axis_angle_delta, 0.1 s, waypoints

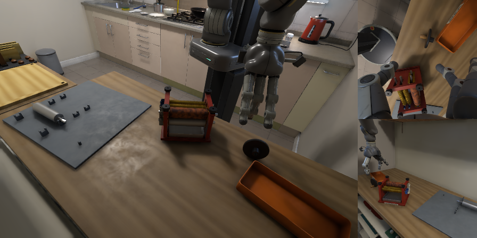R 302 443 190, 1 8 -100, 72 69 6, 97, tips 0 -61 176, 30 124 157, 0 59 178, -30 125 157. Base. Camera 745 682 480, -45 -62 -65, -84 54 7

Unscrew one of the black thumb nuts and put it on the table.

position: -0.1 -2.5 0.8; rotation: -0.02 0.06 -1.00 24.9; gripper: 9.7; thumb: 0.0 -0.1 0.0; index: 0.0 0.0 0.0; middle: 0.0 0.0 0.0; ring: 0.0 0.0 0.0
base: 0.1 0.0 0.0
